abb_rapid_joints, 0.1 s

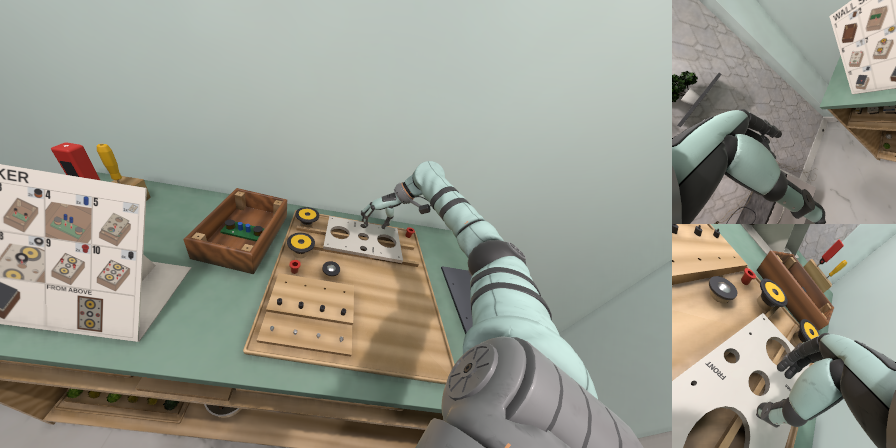R joints 26 76 6 58 134 -99 -38, 480 -594 90, 0 0 -100, 73 68 0, 42, tips 13 12 104, 18 66 105, 3 67 105. L joints 57 127 -36 114 113 -59 53, 480 451 317, 13 3 -99, -97 -20 -14, 61, tips 13 11 103, 13 -89 104, 5 -37 63. Torso joints 162. Base. Head -43 29. Camera 182 -63 527, 51 -60 -62, -66 -73 16
T_ROB_R: MoveAbsJ [25.8,75.8,6.1,58.1,133.5,-99.3,-37.7], vmax, fine, tool0;
T_ROB_R: g_MoveTo 42.0;
T_ROB_R: Set_thumb [12.8,12.1,104.3];
T_ROB_R: Set_index [17.6,66.3,105.2];
T_ROB_R: Set_middle [3.5,66.9,105.0];
T_ROB_L: MoveAbsJ [56.9,126.6,-35.6,113.7,113.3,-58.6,52.9], vmax, fine, tool0;
T_ROB_L: g_MoveTo 61.0;
T_ROB_L: Set_thumb [12.9,10.7,103.2];
T_ROB_L: Set_index [13.0,-88.9,103.9];
T_ROB_L: Set_middle [5.0,-36.8,62.8];
Set_torso [162.4];
Set_base [0.0,0.0,0.0];
Set_head [-42.9,28.7];

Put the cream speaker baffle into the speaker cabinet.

T_ROB_R: MoveAbsJ [24.1,74.7,6.9,58.3,132.7,-98.1,-39.3], vmax, fine, tool0;
T_ROB_R: g_MoveTo 42.3;
T_ROB_R: Set_thumb [13.0,11.7,104.4];
T_ROB_R: Set_index [17.5,66.4,105.2];
T_ROB_R: Set_middle [3.5,67.1,105.0];
T_ROB_L: MoveAbsJ [56.9,126.7,-35.6,113.8,113.3,-58.6,52.9], vmax, fine, tool0;
T_ROB_L: Set_thumb [12.7,10.8,103.4];
T_ROB_L: Set_index [13.7,-88.7,104.1];
T_ROB_L: Set_middle [5.5,-36.2,62.9];
Set_base [0.0,-0.1,0.0];
Set_head [-42.8,28.7];
